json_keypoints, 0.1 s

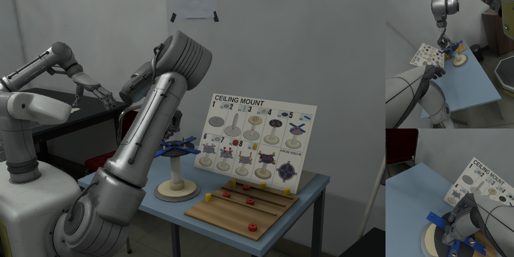R 551 80 184, -19 1 -98, 98 6 -18, 2, tips 18 38 122, 18 66 124, 7 48 73, -11 45 65. L 510 448 235, 0 0 -100, -36 93 0, 104, tips 6 35 118, 25 -136 118, 7 -137 118, -12 -138 114. Base. Camera -252 -830 611, 68 66 -31, 68 -73 -5
{"right": {"points": [572.9, 78.8, 301.4, 539.7, 79.3, 185.6, 561.6, 80.7, 181.4], "thumb": [17.6, 38.3, 122.4], "index": [18.4, 65.6, 123.8], "middle": [7.1, 47.8, 72.6], "ring": [-10.8, 44.7, 64.7]}, "left": {"points": [510.0, 448.9, 354.6, 487.5, 506.1, 234.4, 531.8, 390.6, 234.8], "thumb": [6.1, 35.2, 117.5], "index": [24.5, -136.1, 117.8], "middle": [6.7, -136.8, 118.3], "ring": [-11.6, -137.6, 114.0]}, "base": [0.0, 0.0, 0.000]}

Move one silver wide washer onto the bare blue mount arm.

{"right": {"points": [554.7, 77.6, 302.4, 540.7, 79.7, 182.8, 560.7, 81.0, 182.1], "thumb": [17.7, 41.3, 121.2], "index": [18.9, 62.7, 122.6], "middle": [7.1, 47.9, 72.8], "ring": [-10.8, 45.2, 63.9]}, "left": {"points": [509.4, 448.8, 354.9, 486.9, 506.1, 234.8, 531.2, 390.6, 235.0], "thumb": [5.8, 35.1, 117.5], "middle": [6.6, -136.9, 118.2], "ring": [-11.6, -137.6, 114.1]}}
